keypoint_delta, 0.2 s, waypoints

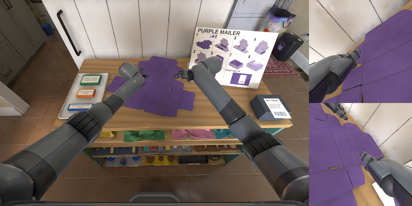R 181 571 554, 2 100 -5, -36 5 93, 27, tips 58 103 74, 33 140 100, 6 153 101, -22 144 97. L -114 616 649, -1 99 13, 3 13 -99, 28, tips 58 -103 74, 33 -142 98, 6 -153 101, -22 -144 97. Base. Head 0 53. Camera 1464, 0 80 61, 100 0 0

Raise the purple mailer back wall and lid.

R486513500492501496504500509t500500500i501503497m500500500r500500500 L500515504500501496500500505i500498497m500500500r500500500 B500500500
